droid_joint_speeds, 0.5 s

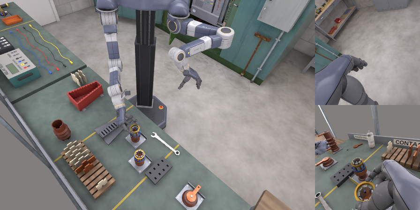R joints -15 28 3 70 17 -41 40, 653 8 133, 25 71 -65, 95 -31 2, 34, tips 16 9 125, 15 71 125, 6 45 63, -10 43 56, -22 42 51. L joints 53 94 -93 109 76 -114 158, 410 308 250, 11 -5 -99, 23 -97 7, 96, tips 15 12 123, 21 -106 124, 4 -106 125, -13 -107 122, -28 -104 102. Torso joints 684. Base. Camera 1203 115 1051, -62 1 -78, -5 100 6

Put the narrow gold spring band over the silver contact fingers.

[0.00, -0.01, 0.00, -0.06, 0.03, 0.07, -0.04, 0.80, 0.000, 0.000, 0.000, 0.000, 0.000, 0.000, 0.000, 0.000, 0.000, 0.000, 0.000, 0.000, 0.000, 0.000, 0.000, 0.00, 0.00, 0.00, 0.00, 0.00, 0.00, 0.00, 0.00, 0.000, 0.000, 0.000, 0.000, 0.000, 0.000, 0.000, 0.000, 0.000, 0.000, 0.000, 0.000, 0.000, 0.000, 0.000, 0.000, 0.000, 0.000, 0.000]
